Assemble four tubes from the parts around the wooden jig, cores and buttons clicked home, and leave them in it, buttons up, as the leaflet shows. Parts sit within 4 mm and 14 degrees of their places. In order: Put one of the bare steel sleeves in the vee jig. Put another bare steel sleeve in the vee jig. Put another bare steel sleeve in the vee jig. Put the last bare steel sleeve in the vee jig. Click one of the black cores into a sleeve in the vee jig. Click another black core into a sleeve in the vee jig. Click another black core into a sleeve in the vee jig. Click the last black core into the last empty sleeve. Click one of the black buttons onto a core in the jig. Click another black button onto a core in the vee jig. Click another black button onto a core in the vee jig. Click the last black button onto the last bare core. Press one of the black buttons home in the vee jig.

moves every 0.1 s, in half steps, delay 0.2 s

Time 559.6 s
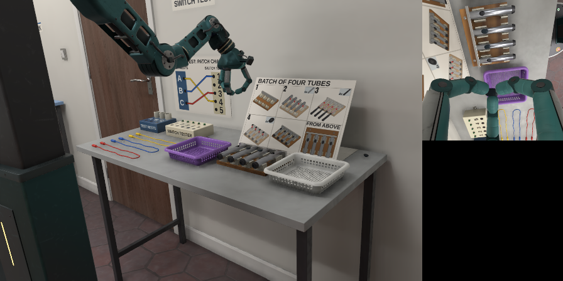C517 R518554560500600499402500478013t500484636i513507636m487507636e463517507

hold
hold
hold
hold
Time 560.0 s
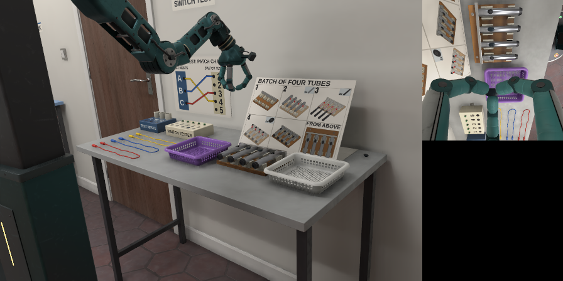C517 R518553561500600500403500475013t500484636i513507636m487507636e463516507

R498502500
hold
Rt500502498i498498499m503497498
Ri498498499m503497498
Rm503497498
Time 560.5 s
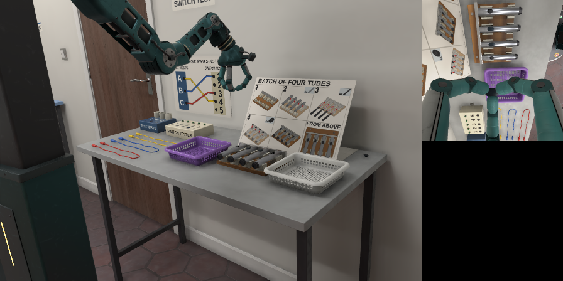C517 R518553561500600500403500475013t500484636i513507636m487507636e463516507

hold
R500502500i497498498m503497498
R500510500m503497498e500510500
R500524500m503497498e500524500
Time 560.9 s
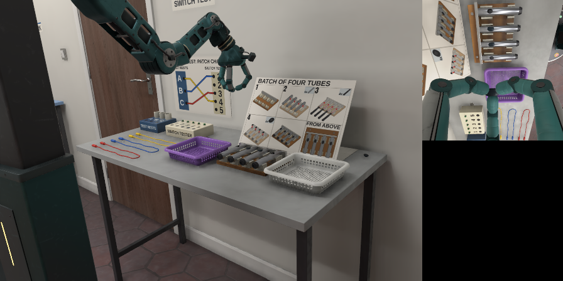C517 R518554561500600500403500475013t500485635i513507636m487507636e463516507

R500534500t500502499i498498498m503497498e500536500
R500544500i498498498m503497498e500542500
R500552500i498498498m503497498e500544498
R500550500m503497498e500542498
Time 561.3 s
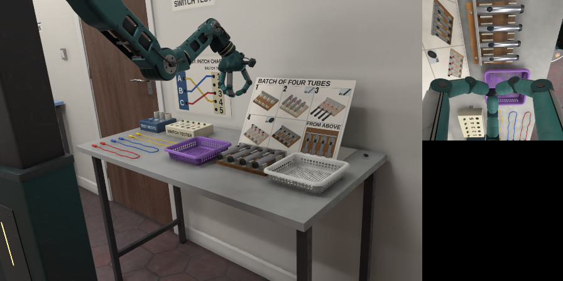C517 R518561561500600500403500475013t500485635i512507636m487507636e463523507

R500542500i498498499m503497498e500540500
R500538500i498498499m503497498e500540500
R500538500i498498499m503497498e500540500
R500538500i498498498m503497498e500540500
